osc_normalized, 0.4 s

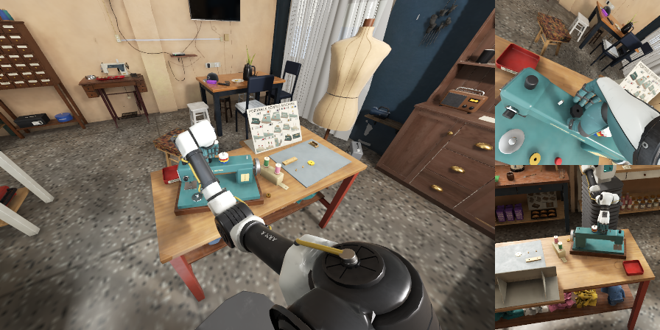R 646 -299 210, 0 0 -100, 87 -49 0, 33, tips 15 23 124, 21 71 125, 4 71 125, -12 71 122, -28 72 109. Base. Head -39 38. Camera 76 -58 682, 58 -50 -64, -63 -77 2

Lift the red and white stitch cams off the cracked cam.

[-0.077, -0.140, 0.319, 0.000, 0.000, 0.000, -0.20, 0.000, -0.070, -0.004, -0.002, 0.063, 0.001, 0.000, 0.070, 0.001, 0.000, 0.064, 0.000, 0.008, 0.073, 0.000, 0.000, 0.000, 0.000, 0.000, 0.000]
